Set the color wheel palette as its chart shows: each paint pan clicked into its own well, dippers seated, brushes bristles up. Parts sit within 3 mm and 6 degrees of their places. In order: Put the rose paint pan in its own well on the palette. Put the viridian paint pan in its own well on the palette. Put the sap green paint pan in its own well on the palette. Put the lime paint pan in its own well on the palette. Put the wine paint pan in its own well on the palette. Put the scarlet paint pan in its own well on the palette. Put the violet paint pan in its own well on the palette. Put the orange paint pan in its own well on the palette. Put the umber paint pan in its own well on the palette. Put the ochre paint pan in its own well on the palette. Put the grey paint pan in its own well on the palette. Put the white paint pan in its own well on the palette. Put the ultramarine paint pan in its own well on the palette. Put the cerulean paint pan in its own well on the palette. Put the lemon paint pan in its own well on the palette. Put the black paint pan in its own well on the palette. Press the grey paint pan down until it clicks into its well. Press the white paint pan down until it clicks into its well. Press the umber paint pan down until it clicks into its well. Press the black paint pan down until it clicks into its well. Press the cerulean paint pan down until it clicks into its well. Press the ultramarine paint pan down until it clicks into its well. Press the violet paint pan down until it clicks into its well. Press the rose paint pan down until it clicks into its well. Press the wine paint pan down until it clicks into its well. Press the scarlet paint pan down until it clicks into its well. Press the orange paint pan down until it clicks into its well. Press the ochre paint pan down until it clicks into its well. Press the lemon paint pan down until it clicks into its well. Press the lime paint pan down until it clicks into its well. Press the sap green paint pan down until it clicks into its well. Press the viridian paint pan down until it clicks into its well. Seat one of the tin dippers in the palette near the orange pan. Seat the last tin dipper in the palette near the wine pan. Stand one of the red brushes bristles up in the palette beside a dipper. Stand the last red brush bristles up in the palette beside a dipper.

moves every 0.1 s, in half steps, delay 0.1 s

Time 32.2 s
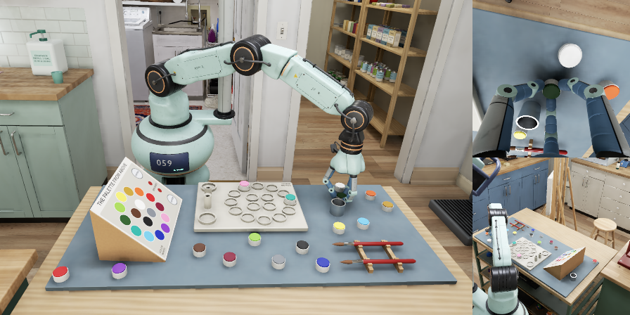C527 R585639463500600500596500471026t500479646i519511646m482510646e514545503

R496482499
R488464496500502500500
R466446483500504500500
R441440471500508500500
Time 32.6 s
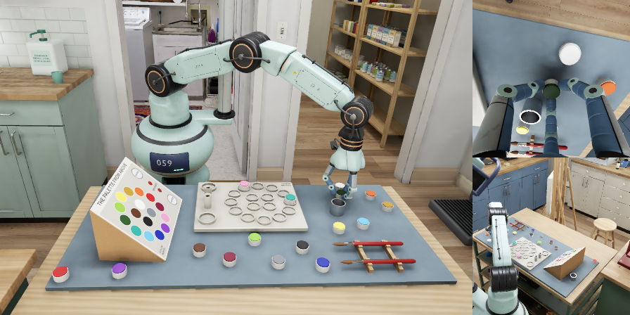C527 R584635462500600500595500470026t500479646i519511646m482510646e513542503

R421450460500510500500
R408468454500510500500t500508497i490493495m510495495
R404486452500510500500m509495496
R402496452500510502500m510495496
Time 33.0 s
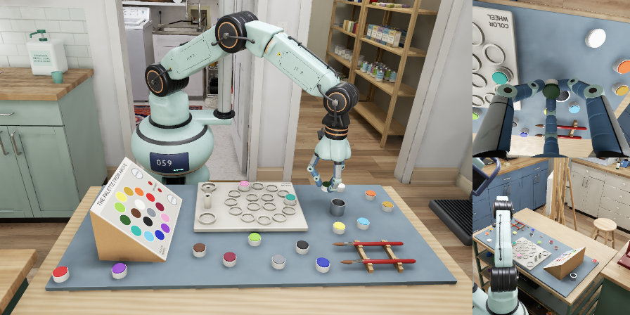C527 R570625455501600500594499465026t500479646i519511646m482510646e502527500

R404508452500510502500m509495496
R411518457500510502500
R434524468500508500500
R460524480500506500500
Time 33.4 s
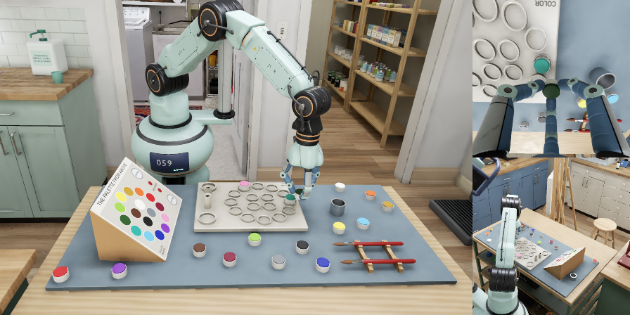C527 R547626444500600500590500457026t500479646i519510646m482510646e491521496

R483516492
R496508497
hold
hold
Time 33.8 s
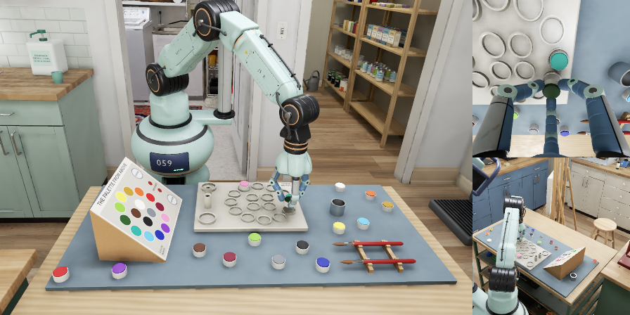C527 R542629441501600500589499455026t500479646i519510646m482510646e489521494

hold
R502512500
R502524500i491493496
R502524500
